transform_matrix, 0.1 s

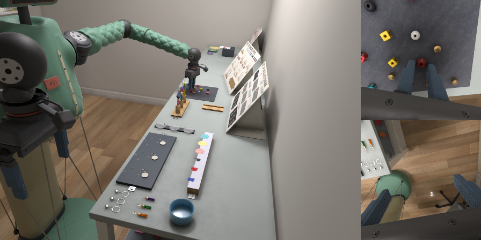R 508 -537 1192, 0 0 -100, 0 -100 0, 110. L 572 701 899, 0 0 -100, -36 -93 0, 21. Base. Camera 834 -859 1526, -18 86 -48, 97 23 4
right matrix: 1.000 0.000 -0.002 0.508 0.000 -1.000 0.001 -0.537 -0.002 -0.001 -1.000 1.192; gripper: 0.110
left matrix: 0.932 -0.363 0.000 0.572 -0.363 -0.932 -0.003 0.701 0.001 0.003 -1.000 0.899; gripper: 0.021
base: 0.000 0.000 0.000

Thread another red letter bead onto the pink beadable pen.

right matrix: 1.000 -0.001 -0.002 0.508 -0.001 -1.000 0.001 -0.538 -0.002 -0.001 -1.000 1.192
left matrix: 0.926 -0.379 -0.004 0.572 -0.379 -0.926 0.001 0.701 -0.004 0.001 -1.000 0.893
